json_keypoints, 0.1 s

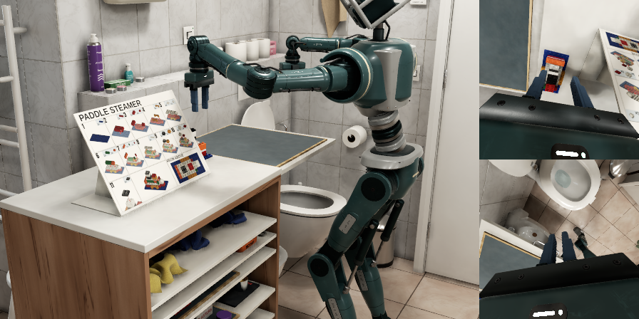R 548 -297 1033, -1 -1 -100, -62 -79 1, 12. L 464 456 1093, 0 0 -100, -7 100 0, 47. Base. Camera -767 1927 1506, 56 -77 -30, -81 -59 0
{"right": {"points": [548.8, -295.9, 1153.3, 558.0, -283.8, 1033.2, 538.0, -309.2, 1033.5]}, "left": {"points": [465.0, 455.8, 1212.6, 462.0, 489.8, 1092.7, 466.9, 422.5, 1092.5]}, "base": [0.0, 0.0, 0.000]}

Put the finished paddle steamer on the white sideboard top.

{"done": true}
